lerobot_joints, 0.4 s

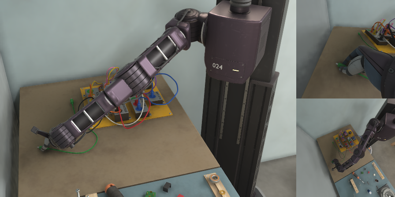R joints 79 6 131 38 5 63 -19, 514 -484 9, 23 -54 -81, -92 -38 0, 2, tips 15 29 104, 13 49 105, 5 38 53, -9 36 47, -18 35 43. Torso joints 642. Base. Camera 1184 294 829, -73 -41 -55, -48 88 -1
{"j1.pos": 79.3, "j2.pos": 5.8, "j3.pos": 130.9, "j4.pos": 37.5, "j5.pos": 5.1, "j6.pos": 62.9, "j7.pos": -19.1, "grip.pos": 3, "thumb_x.pos": 14.6, "thumb_y.pos": 28.6, "thumb_z.pos": 104.3, "index_x.pos": 13.2, "index_y.pos": 49.5, "index_z.pos": 105.2, "middle_x.pos": 5.5, "middle_y.pos": 37.8, "middle_z.pos": 52.6, "ring_x.pos": -8.5, "ring_y.pos": 36.3, "ring_z.pos": 47.3, "little_x.pos": -18.0, "little_y.pos": 34.7, "little_z.pos": 43.3, "t1.pos": 642.4, "forward.pos": 0.0, "left.pos": 0.0, "turn_left.pos": 0.0}

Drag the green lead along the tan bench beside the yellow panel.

{"j1.pos": 79.3, "j2.pos": 5.8, "j3.pos": 130.9, "j4.pos": 37.6, "j5.pos": 5.1, "j6.pos": 62.9, "j7.pos": -19.1, "grip.pos": 10, "thumb_x.pos": 14.6, "thumb_y.pos": 24.6, "thumb_z.pos": 104.4, "index_x.pos": 13.2, "index_y.pos": 53.4, "index_z.pos": 105.2, "middle_x.pos": 5.4, "middle_y.pos": 37.7, "middle_z.pos": 53.1, "ring_x.pos": -8.6, "ring_y.pos": 35.3, "ring_z.pos": 48.3, "little_x.pos": -17.6, "little_y.pos": 34.7, "little_z.pos": 43.7, "t1.pos": 642.4, "forward.pos": 0.0, "left.pos": 0.0, "turn_left.pos": 0.0}
